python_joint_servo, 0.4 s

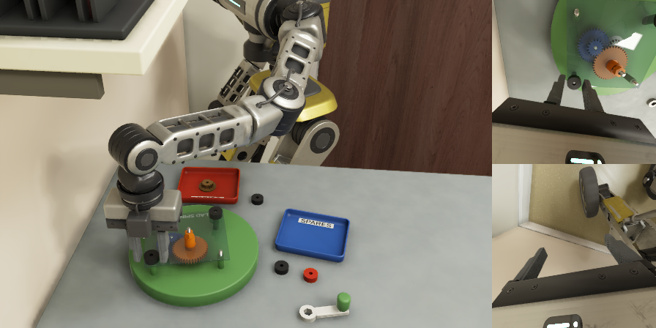R joints -42 9 -1 84 9 -41 0, 42 -272 459, 0 0 -100, 0 100 0, 110. L joints 75 51 -56 44 -113 99 48, 521 520 915, 0 0 -100, -86 51 0, 33. Torso joints 375. Base. Camera 660 1136 1532, -37 -73 -58, -89 45 0
right.servo_j([-0.737, 0.162, -0.023, 1.458, 0.161, -0.719, 0.006])
right.gripper.move(0.110)
left.servo_j([1.314, 0.898, -0.980, 0.775, -1.964, 1.722, 0.834])
left.gripper.move(0.033)
torso.move(0.375)
base.move(0.000, 0.000, 0.000)

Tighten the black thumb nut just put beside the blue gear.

left.servo_j([1.293, 0.887, -0.922, 0.772, -2.006, 1.737, 1.763])
